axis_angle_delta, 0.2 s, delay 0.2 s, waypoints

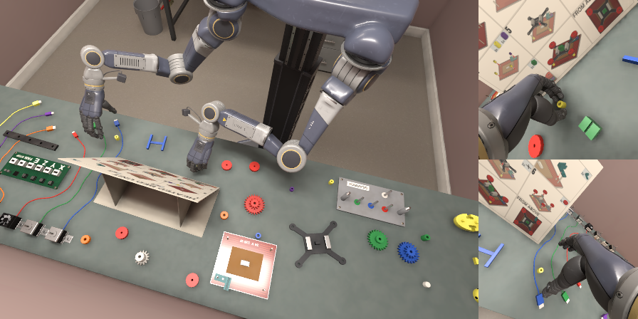R 468 -501 114, 0 0 -100, 96 29 0, 96, tips 15 -12 123, 21 106 124, 4 106 125, -13 107 122, -28 104 102. L 396 -151 19, 0 0 -100, -100 -3 0, 20, tips 15 -28 124, 24 -65 125, 6 -62 125, -10 -40 66, -22 -39 59. Base. Camera 726 193 921, -42 -21 -88, -50 86 3

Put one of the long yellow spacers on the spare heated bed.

right position: 0.0 -0.1 0.0; rotation: -0.05 0.02 -1.00 0.6
left position: 0.0 0.0 -0.1; rotation: 0.77 0.62 0.14 0.3; gripper: 0.8; thumb: 0.0 -0.5 0.0; index: 0.0 0.7 0.0; middle: 0.0 0.7 0.0; ring: 0.0 0.0 -0.1; little: 0.0 0.0 0.0
base: 0.0 0.0 0.0
